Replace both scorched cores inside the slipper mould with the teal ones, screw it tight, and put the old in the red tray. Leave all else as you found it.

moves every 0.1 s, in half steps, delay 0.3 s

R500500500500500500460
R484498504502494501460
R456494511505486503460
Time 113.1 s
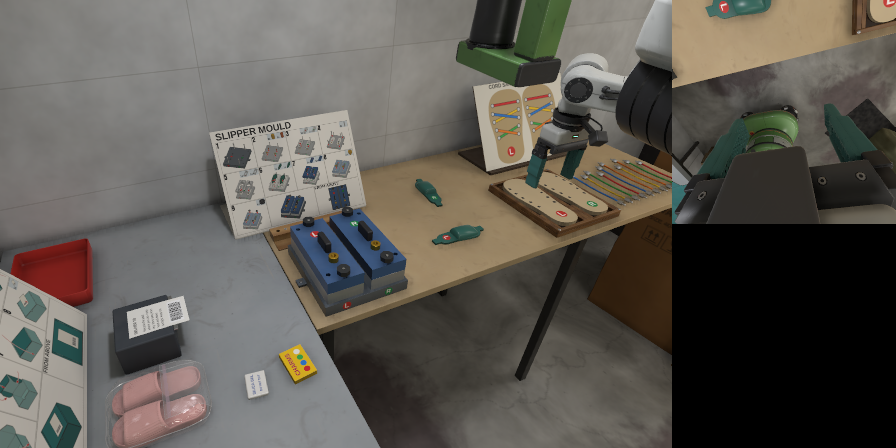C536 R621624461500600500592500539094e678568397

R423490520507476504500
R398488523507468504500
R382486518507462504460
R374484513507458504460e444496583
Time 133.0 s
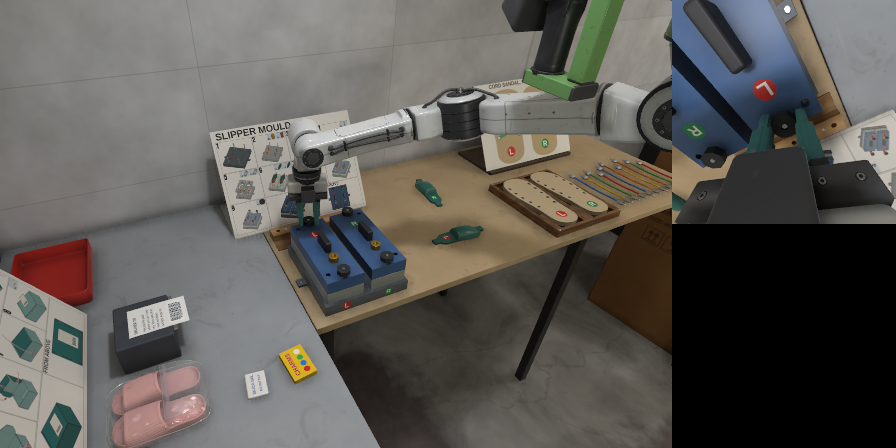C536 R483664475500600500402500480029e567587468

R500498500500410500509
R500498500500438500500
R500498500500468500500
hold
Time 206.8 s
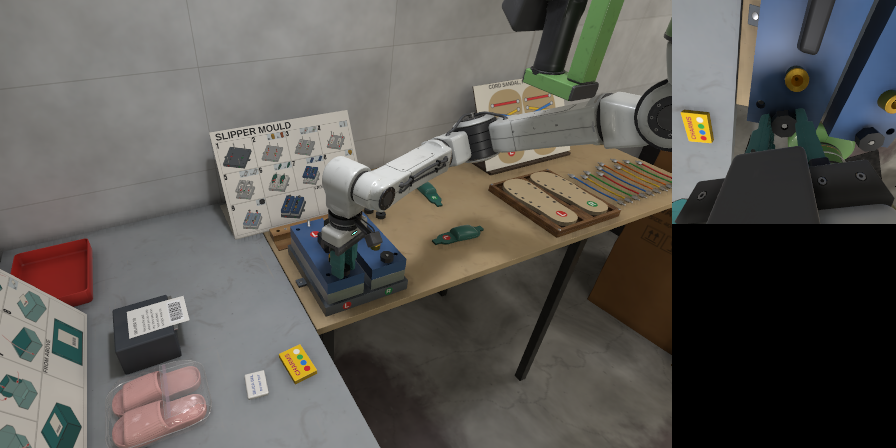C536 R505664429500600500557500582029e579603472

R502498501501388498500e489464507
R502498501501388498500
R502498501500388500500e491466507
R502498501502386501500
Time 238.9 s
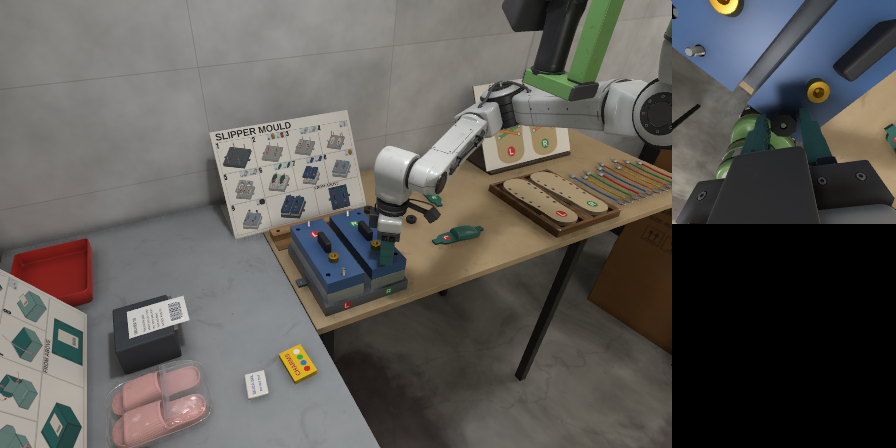C536 R530664441500600500530500595038e599593491

R500500500500620500500
R500500500500616500482e513548478
R501500498500600500500
R500500500500576500500
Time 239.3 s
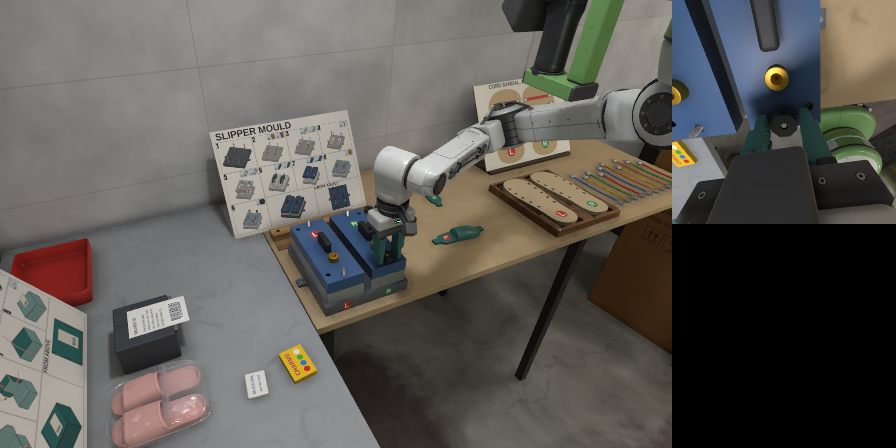C536 R530664441500600500593500536038e602604488

R500500500500542500500
R500500500502516501500
hold
hold
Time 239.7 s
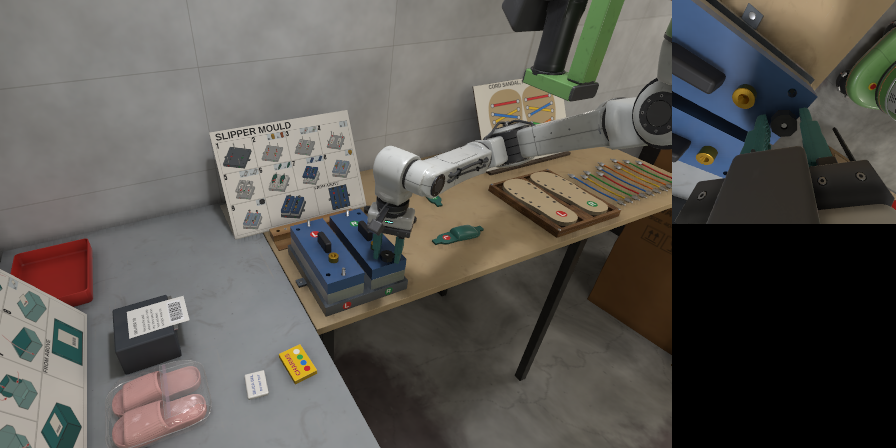C536 R530664441500600499593500464038e605613483

R501500498500498500500
hold
hold
R501498498500450500500e493470517
R501498498500400500500
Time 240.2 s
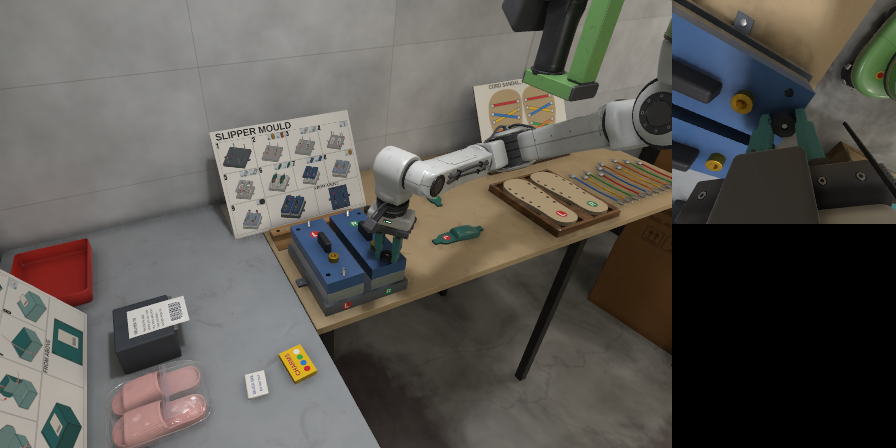C536 R530664441500600500591500458029e605614482

R501498498500380500500e485444529
R501498498500380500500
R501498498500380500500e483446520
R501498498500380500500
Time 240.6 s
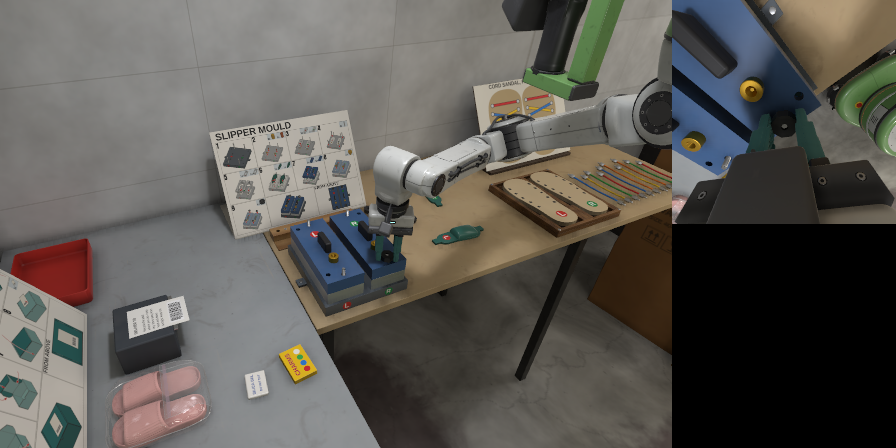C536 R530664441500600500600500504029e604609485

R503498499500378500500e484446516
R503498499500378500500
R503498499500380500500e483452509
R503498499500380500500
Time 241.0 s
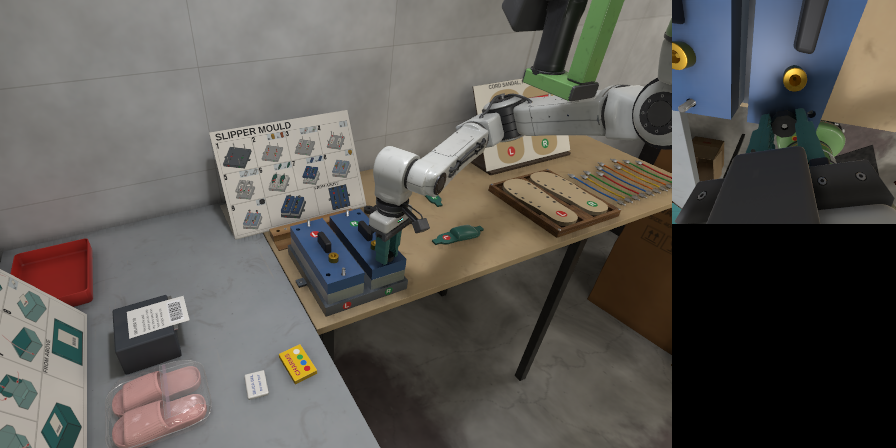C536 R530664441500600500560500580029e601598490

R503498499500380500500e483452506
R502498501502380501500
R502498501502380501500e483454501
R502498501502380501500
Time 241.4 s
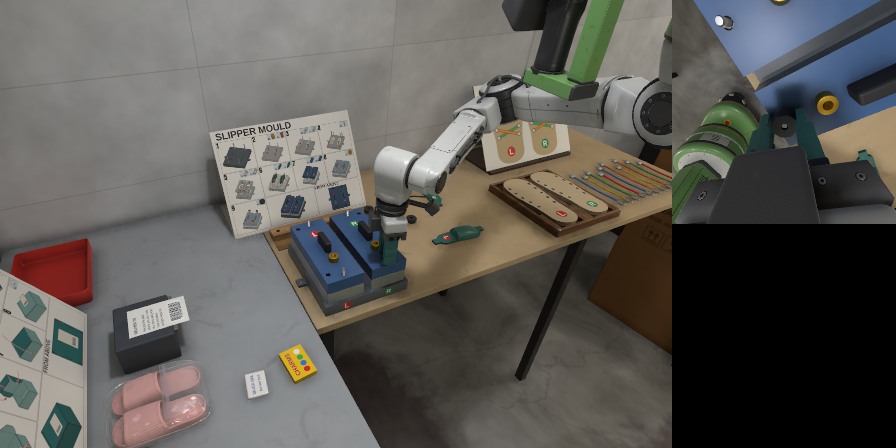C536 R530664440500600500474500597029e597588492

R502498501502380501500
R502498501502380501500e483460497
R501498503502380501500
R501498503502380501500e484460495
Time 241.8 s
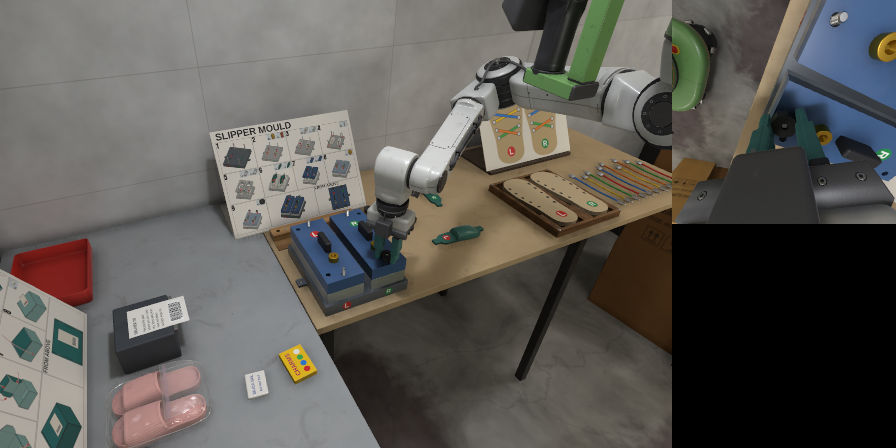C536 R530664440500600500409500541029e594578492

R501498503500380500500
R501498503500380500500e485462494
R499498502500380500500
R499498502500380500500e487466495
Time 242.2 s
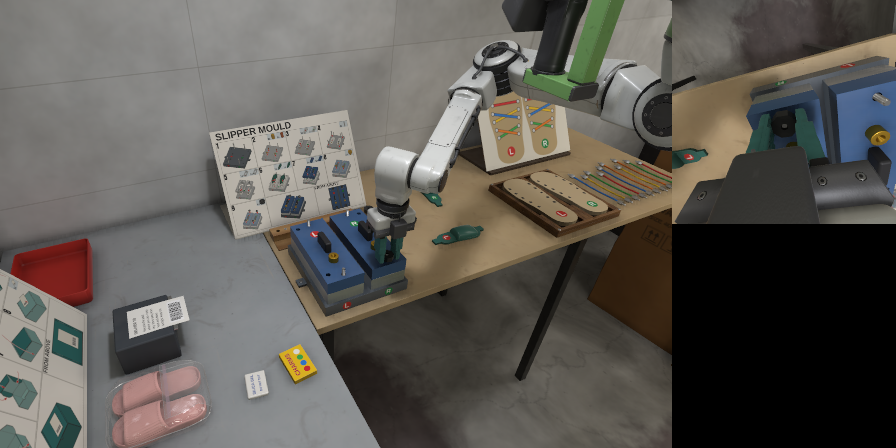C536 R530664440500600500411500454029e590570492

R499498502499378502500
R499498502499382502510e487470490
R500498500500400500509
R500498500500424500500
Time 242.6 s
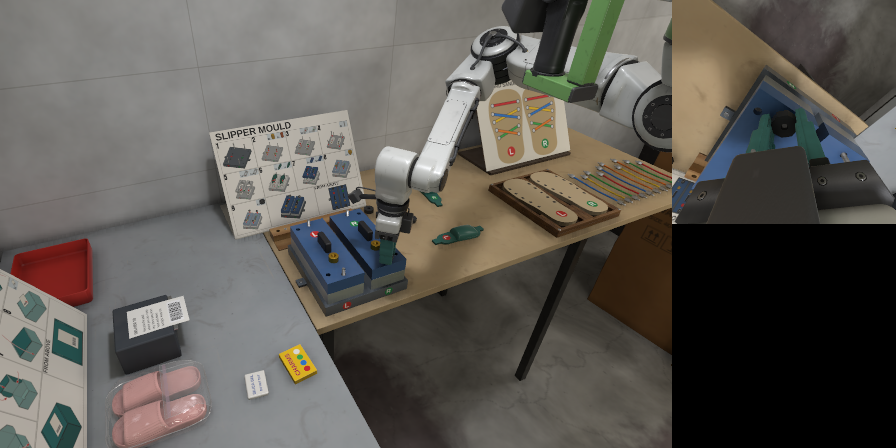C536 R531664441500600500480500402029e587563490

R500498500499456502500
hold
hold
R498500499
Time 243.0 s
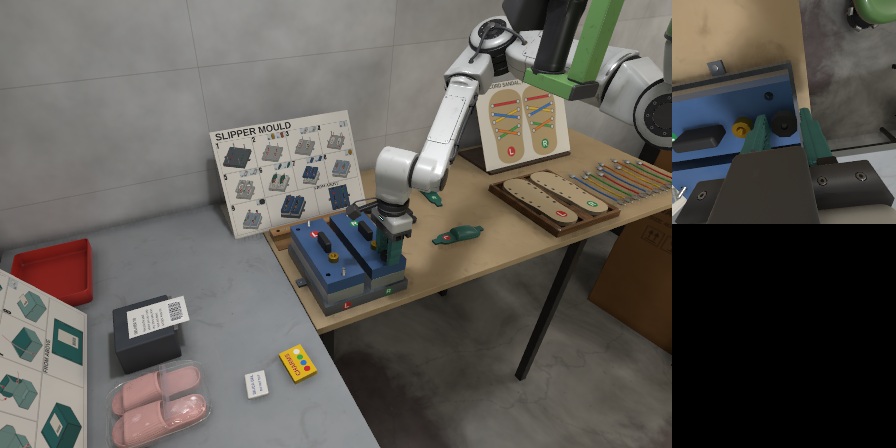C536 R531664441500600500542500409038e584558488

hold
hold
hold
R500498500500548500500e502506501
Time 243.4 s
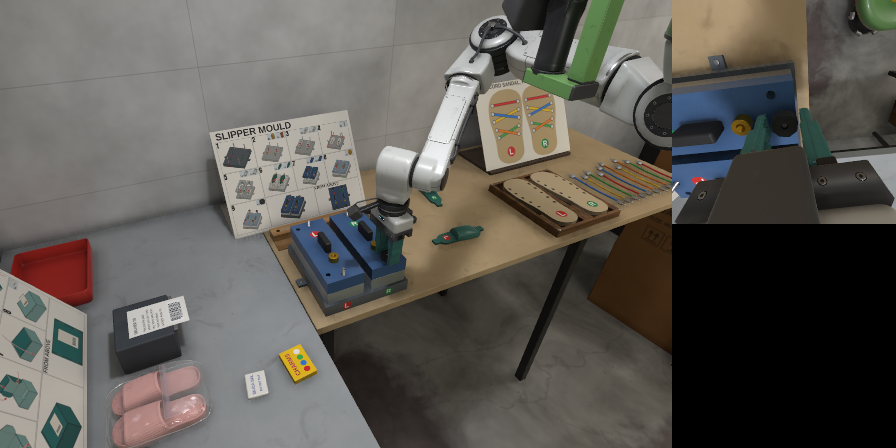C536 R530664441500600500548500412038e585558489

R500500500500594500500
R502500501500612500500e513524510
R501500498500614500500
R500498500500614500500e509528508
R500500500500614500500
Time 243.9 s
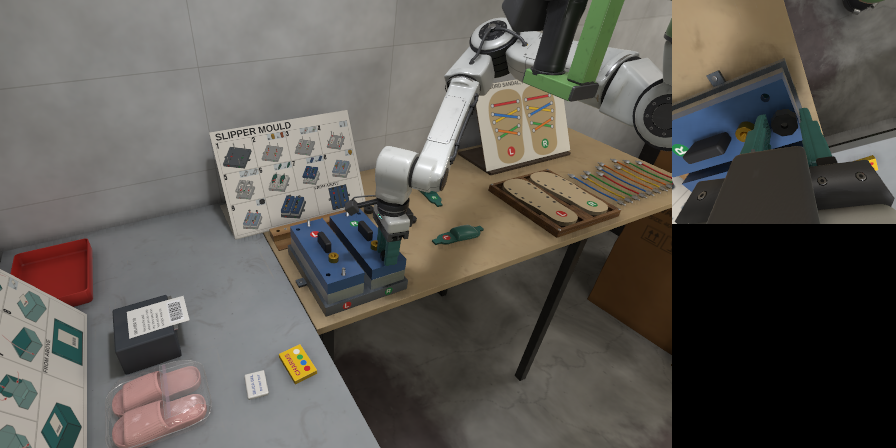C536 R530664441500600500516500401038e586560489

R500500500500614500500e515528509
R501500498500614500500
R500500500500612500500
R500500500500612500500e512534503
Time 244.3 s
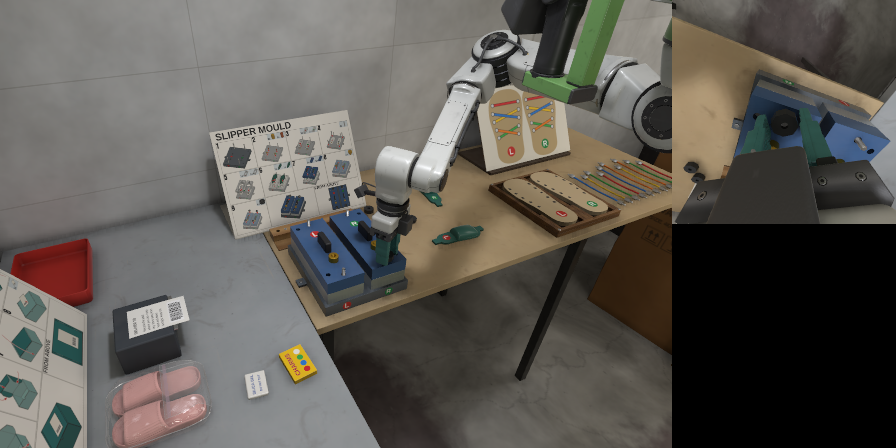C536 R530664441500600500436500423038e588566491

R502500501500614500500
R500500500500614500500e514530504
R501500498500614500500
R500498500500614500500
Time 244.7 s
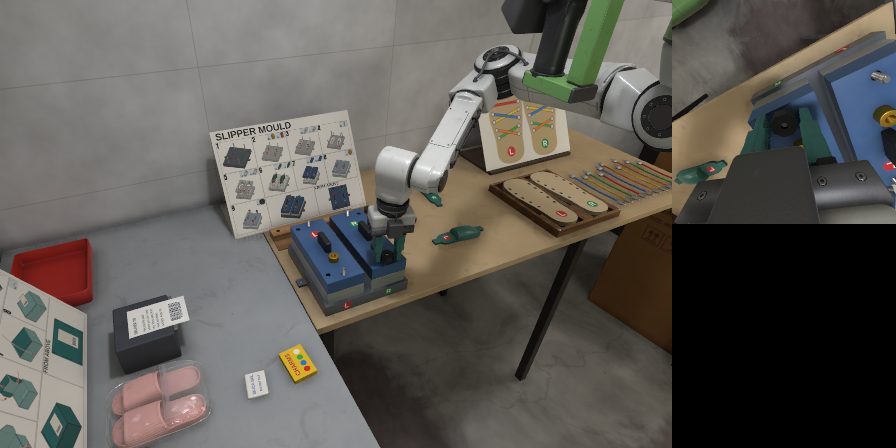C536 R530664441500600500400500496038e591573492

R500500500500614500500e514538499
R500500500500614500500
R500500500500614500500e514538496
R500500500500614500500
